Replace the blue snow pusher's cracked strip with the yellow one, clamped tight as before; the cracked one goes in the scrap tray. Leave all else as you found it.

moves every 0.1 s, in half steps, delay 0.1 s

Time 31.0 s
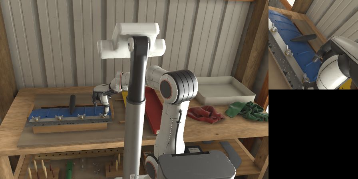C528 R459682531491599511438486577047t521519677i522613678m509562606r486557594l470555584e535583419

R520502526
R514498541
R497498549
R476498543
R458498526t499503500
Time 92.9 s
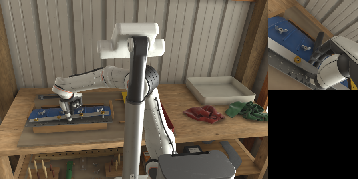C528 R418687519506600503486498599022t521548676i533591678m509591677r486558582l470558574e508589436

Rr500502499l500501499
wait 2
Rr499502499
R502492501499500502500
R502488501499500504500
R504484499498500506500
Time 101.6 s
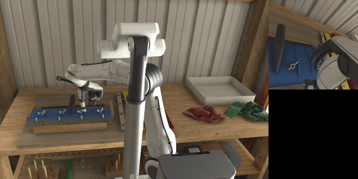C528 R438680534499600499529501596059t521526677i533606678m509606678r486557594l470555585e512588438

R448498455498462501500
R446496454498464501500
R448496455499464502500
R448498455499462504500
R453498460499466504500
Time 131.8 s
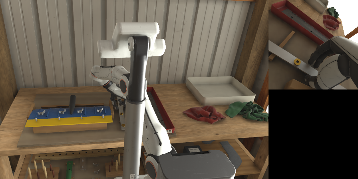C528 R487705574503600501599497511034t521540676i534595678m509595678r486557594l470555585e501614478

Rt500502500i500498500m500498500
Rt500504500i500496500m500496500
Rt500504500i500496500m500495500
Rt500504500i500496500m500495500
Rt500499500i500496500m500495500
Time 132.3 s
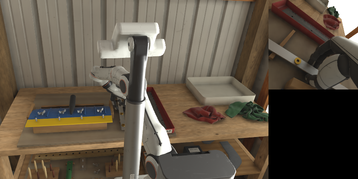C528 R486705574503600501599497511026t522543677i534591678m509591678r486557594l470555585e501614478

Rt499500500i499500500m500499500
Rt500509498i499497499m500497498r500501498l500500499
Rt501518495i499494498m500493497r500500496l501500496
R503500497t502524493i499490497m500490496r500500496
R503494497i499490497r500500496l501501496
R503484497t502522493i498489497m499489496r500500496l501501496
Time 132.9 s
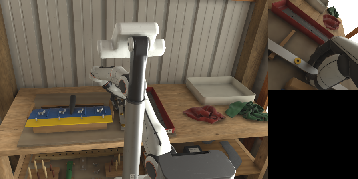C528 R486705574503600501599496511023t522546676i534589678m509590678r486557590l470556581e501614478

R502470499r500500496
R502458499r500501496l500501497
R502452499r500501496l500501497
R502450499
R502464499r499501496l500501497
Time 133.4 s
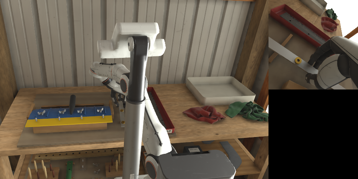C528 R487696574504600501599496511023t522546676i533589678m508589678r486558583l470558575e502611476

hold
hold
Rr500502499l500501499
R499488496500498500500
R486456484500486500500
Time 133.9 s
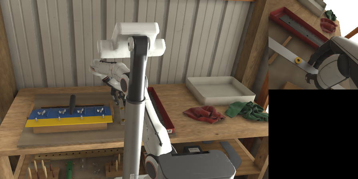C528 R486694574504600501599496512023t522546676i533590678m508589678r486560580l469559573e502611476

R471424469499472502500r499502499
R461426461499466502500
R461456461500468500500
R460482464500466500500
R459488466500464500500
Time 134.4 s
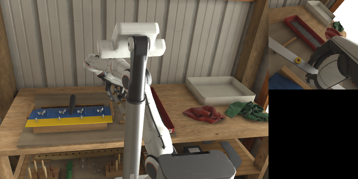C528 R476681565503600502591497540022t522546676i533590678m508589678r485561580l469559573e505600462

R456490461500464500500
R449492457500464500500
R448494455500462500500
R448494455500462500500
R450492456501464502500
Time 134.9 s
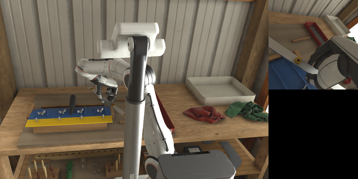C528 R464681555504600502574496567023t522546676i533590678m508589678r485561580l469559573e506594453

R449492457501464502500
R447492457499462502500
R447492457499462502500
R449492457499464502500
R449494457500464500500
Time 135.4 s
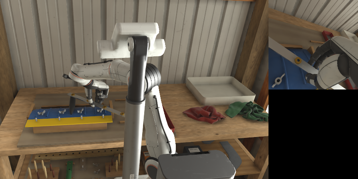C528 R447680543502600504543495590023t522546676i533590678m508589678r485561580l469559573e511589441

R449494457502464501500
R449492457501462502500
R451492458499462502500
R455492461499464502500
R460494464499466502500
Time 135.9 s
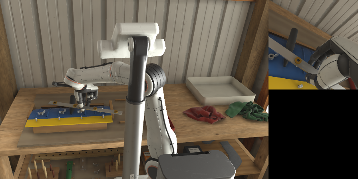C528 R433680532501600506509494599023t522546676i533590678m508589678r485561580l469559573e514587435

R460494464499466502500t500522493
R443498452499468502500
R432500445499472502500
R453498460499482502500
hold
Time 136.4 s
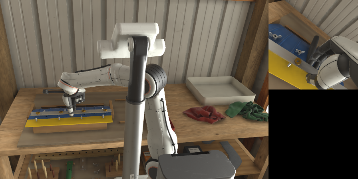C528 R418680520500600506482494598022t521546676i533589678m508590678r485561580l469559573e514587433

hold
hold
hold
hold
R498508499500504500500
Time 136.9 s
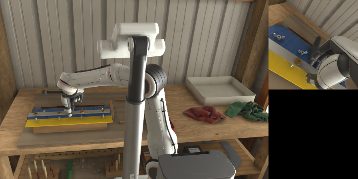C528 R418680520499600505482494598022t521546676i533589678m508590678r485561580l469559573e514587433

R496520499501506498500
R497520497
R501508498500502500500t503522493m500488495
R504502499
R504502501
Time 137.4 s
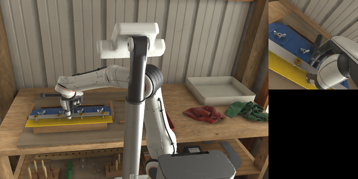C528 R417685520500600505485495599022t521546676i533589678m509590678r485561580l469559573e511587434

R502500499
R503498495
R501498496
R498498501
R498498499
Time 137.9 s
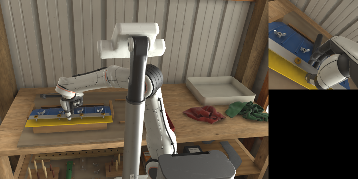C528 R417685520500600505485495599022t521546676i533589678m509589678r485561580l469559573e511588434

R503498497
hold
R504498499
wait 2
R502492501
R502486501
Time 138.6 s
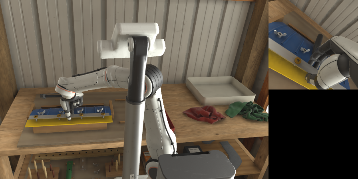C528 R417685520500600505485495599022t522546676i533589678m509589678r485561580l469559573e511588434

R502484501
R502486499502498501500
R502492499
hold
hold
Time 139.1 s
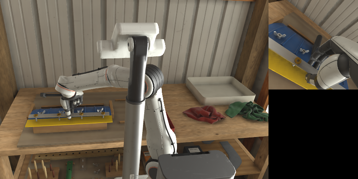C528 R417684520500600506484494599022t522546676i533589678m509589678r485561580l469559573e512587434

hold
R502500499501498498500
R502504501
R501506502501500498500
R503502503
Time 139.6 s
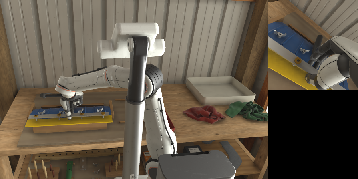C528 R417685520501600506484494598022t522546676i533589678m509589678r485561580l469559573e511588434

R505498497
R506498493
R499498496
R496498501
R496496499
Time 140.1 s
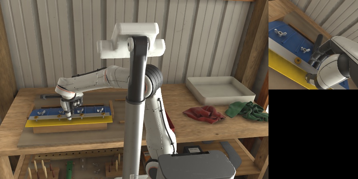C528 R417686520501600506484494598022t522545676i533589678m509589678r485561580l469559573e511588434

R501494496
R503494497
R504494499
hold
hold
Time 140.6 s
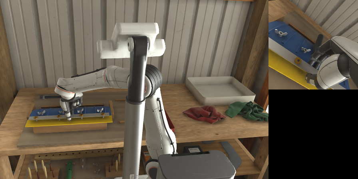C528 R417686520501600506484494598022t522546676i533589678m509589678r485561580l469559573e510588434

hold
R502496501
R500498500500502500500
R501498498
R501498498
R502500499
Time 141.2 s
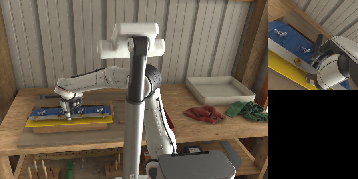C528 R417687520501600506485494599022t521546676i533589678m509589678r485561580l469559573e510588435

R502500499
R504500499498500499500
R504502499t501516495i500493498m499491496
R502500501498500501500t500506499i500497500m500497499
Rt500499500i500501500m500501500
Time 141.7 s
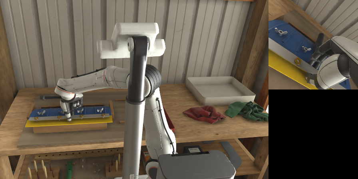C528 R417688520501600505484495599023t521545676i534589678m509589678r485561580l469559573e510588435

R502500499t500499500i499501500m500501500
Rt500498500i499502500m500502500
Rt500497500i500503500m500503500
Rt500493500i500505500m500504500r500499502l500499502
Rt500492500i501503500r500500505l500500504
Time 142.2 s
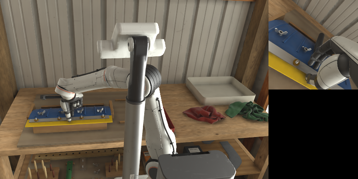C528 R417688520501600504484496599026t521544676i533592678m509592678r485561580l469559573e510588435

Rt500492501r500498505l501497507
Rt500494501r501495506l502496506
Rr500497506l501498506
Rr500498505l501499505
Rl501500503
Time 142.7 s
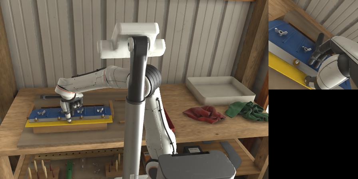C528 R417688520501600504484496599036t521537676i534595678m509595678r486556588l470555581e510588435

Rr500500503l501500502
hold
R502498499r500501502
R502482499t501498501
R502458499
R502428499t500502500r500500501
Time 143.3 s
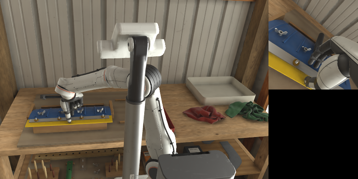C528 R417685520501600504484496599039t521535677i534595678m509595678r486557593l470556584e511588434

R502418499t500503499
R502444501
hold
R502500501
hold
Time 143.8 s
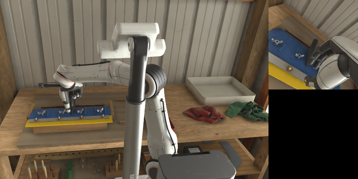C528 R417672520501600504484496599036t522538676i534595678m509595678r486557594l470556584e513587433

hold
Rt499494502i499508502m500495497
Rt499478503i496526503m499477480
Rt500463502i494537502m499467453
Rt501460498i491538497m500477445
Rt501468496i492528495m501492458
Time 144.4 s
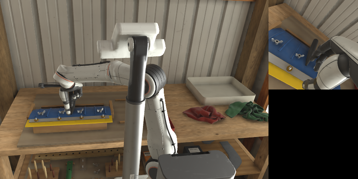C528 R417672520501600504484496599066t521509680i529627681m507564642r486557594l470556584e513587433

Rt500482496i494515496m501499479
Rm501498490
Rm500500492
Ri500501500
R504498499500498500500t500507502i500498501
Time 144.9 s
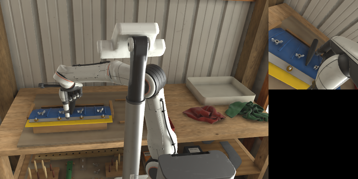C528 R417672520501600504484496599098t521485675i521647677m509561607r486557594l470556584e513587433

R529508516500490500500t500513501i500492501
R560518539498480501500t500516501i500489501
R580524550497474503500t500512500i500491500
R582524551497472505500t500511500i500494499
R578524548497474503500t500513500i500492499
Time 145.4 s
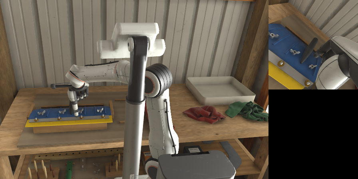C528 R429677528500600503469497595075t522502677i522634678m508562605r486557594l470556584e522585432

R574522547499476504500t500513500i500489500
R573522544499476504500t500511500i500489500
R569522543497478503500t500509498i500488500
R566520540497478503500t500509492i500489497
R562518539499478502500t500509485i500489490
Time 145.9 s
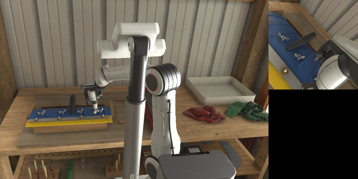C528 R447683540497600500450498586051t522519676i522619678m508562605r486557594l470556584e525585433

R560518539499480502500t500506487i501488481
R546512529499484502500t500503491i502489482
R524506513t502506491i502490489
Rt502511494i501491497
Rt501504495i500500499
